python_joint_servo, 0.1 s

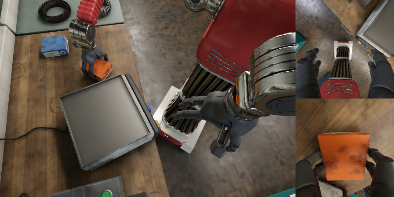R joints 17 96 -36 107 -90 69 10, 351 -551 37, 0 0 -100, -100 -7 0, 93, tips 18 -55 147, 18 54 147, -18 54 147, -18 -55 147. L joints 120 9 -93 79 -63 97 -19, 471 -33 348, 0 0 -100, 0 -100 0, 126, tips 18 74 147, 18 -74 147, -18 -74 147, -18 74 147. Torso joints 498. Camera 641 -128 729, -38 -15 -91, -52 85 7
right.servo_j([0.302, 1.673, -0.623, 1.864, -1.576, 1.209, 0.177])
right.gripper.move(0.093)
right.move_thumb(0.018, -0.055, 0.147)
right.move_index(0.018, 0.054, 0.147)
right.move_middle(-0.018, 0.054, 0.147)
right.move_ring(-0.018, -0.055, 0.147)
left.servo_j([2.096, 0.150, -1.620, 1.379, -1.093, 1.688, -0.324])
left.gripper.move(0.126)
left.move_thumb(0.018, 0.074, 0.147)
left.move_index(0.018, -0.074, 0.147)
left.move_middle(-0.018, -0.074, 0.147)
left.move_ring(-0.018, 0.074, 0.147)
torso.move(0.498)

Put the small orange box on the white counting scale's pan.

right.servo_j([0.335, 1.722, -0.587, 1.883, -1.516, 1.263, 0.149])
right.gripper.move(0.078)
right.move_thumb(0.018, -0.036, 0.147)
right.move_index(0.018, 0.024, 0.145)
right.move_middle(-0.018, 0.024, 0.145)
right.move_ring(-0.018, -0.026, 0.146)
left.servo_j([2.096, 0.152, -1.620, 1.381, -1.093, 1.687, -0.324])
